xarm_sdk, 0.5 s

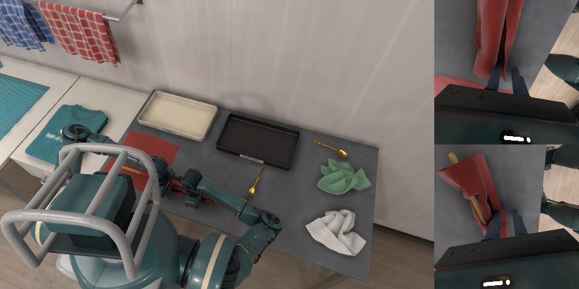R 332 -29 13, 1 -1 -100, -100 -7 -1, 24. L 333 108 13, 1 0 -100, -100 1 -1, 24. Base. Camera -62 -287 1122, 52 21 -83, 34 -94 -3
right.set_servo_cartesian([331.6, -28.6, 13.4, -179.5, -0.5, -85.9])
right.set_gripper_position(188)
left.set_servo_cartesian([333.0, 107.7, 13.1, -179.6, 0.2, -90.5])
left.set_gripper_position(188)
base.move(0.0, 0.0, 0.0)

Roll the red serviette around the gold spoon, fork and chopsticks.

right.set_servo_cartesian([333.6, -28.6, 11.4, -179.7, -0.4, -85.9])
right.set_gripper_position(95)
left.set_servo_cartesian([335.1, 107.7, 13.2, -180.1, 0.2, -90.5])
left.set_gripper_position(96)
base.move(0.1, -0.1, 0.0)
